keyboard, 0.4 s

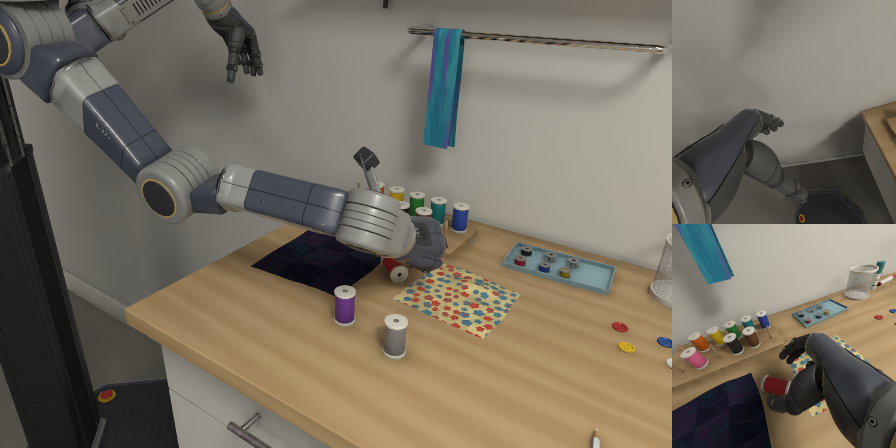R 108 405 751, -19 70 69, 97 0 26, 59, tips 15 10 124, 24 83 125, 6 84 126, -10 40 66, -21 39 60. L -192 194 1135, 5 100 -6, -32 -4 -95, 96, tips 15 12 123, 21 -106 124, 4 -106 125, -13 -107 122, -28 -104 102. Camera 1364, 0 43 90, 100 0 0

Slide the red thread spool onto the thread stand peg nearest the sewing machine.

R> a1 w1 x5 thumb 0 4 0 index 0 -4 0 middle 0 -5 -1
